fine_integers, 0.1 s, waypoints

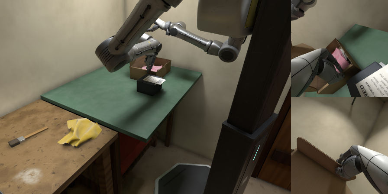R 718 -164 1089, 75 31 -58, 53 23 81, 0, tips 18 46 134, 29 59 135, 7 59 136, -11 59 131. L 535 -45 893, 14 5 -99, -37 93 0, 0, tips 17 -41 134, 19 -59 135, 7 -48 71, -11 -46 63. Base. Camera -305 725 1350, 65 -58 -50, -65 -76 3
71847,-16408,108905,13334,20139,10326,0,1787,4627,13371,2861,5877,13507,716,5928,13590,-1138,5941,13089,53538,-4535,89257,-5618,29424,341,0,1693,-4061,13393,1927,-5917,13497,698,-4759,7134,-1077,-4568,6350,0,0,0

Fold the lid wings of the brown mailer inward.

71872,-16377,107773,13105,19782,10745,0,2187,8129,11468,2128,3945,12543,549,4610,12968,-1116,5428,12869,53449,-4532,89034,-5563,29472,340,0,1594,-6366,12389,2181,-3632,12388,692,-4749,7229,-1077,-4472,6429,-12,23,0
